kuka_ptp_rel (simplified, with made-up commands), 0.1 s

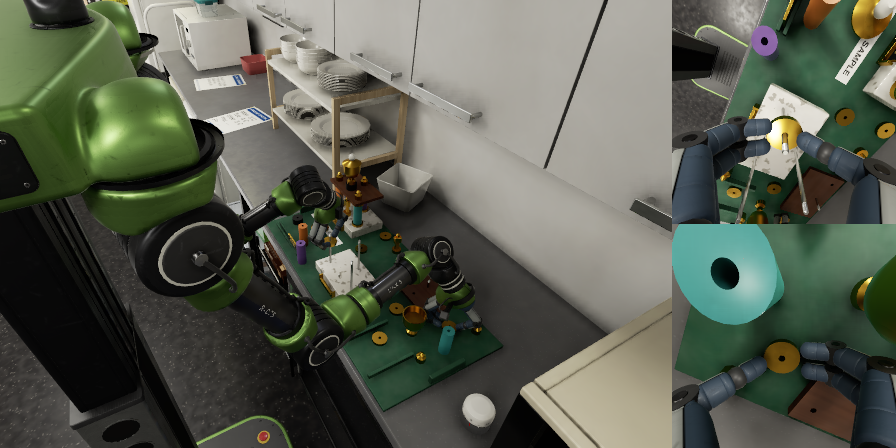R joints -11 21 77 -38 -80 -113, 628 -184 1017, 1 -3 -100, -58 82 -3, 32, tips 0 -26 130, 12 24 130, -12 24 130. L joints -20 -4 126 -27 -89 -146, 456 144 1122, 2 2 -100, 92 38 2, 24, tips 0 21 130, 12 -20 131, -12 -20 131. Torso joints 827. Base. Camera 82 -623 1856, 36 70 -62, 89 -46 -1

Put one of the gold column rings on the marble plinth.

R: GRIP(32.6)
L: PTP_REL {A1 -0.06, A2 -0.69, A3 -1.50, A4 -0.14, A5 1.92, A6 1.05}
L: GRIP(8.8)
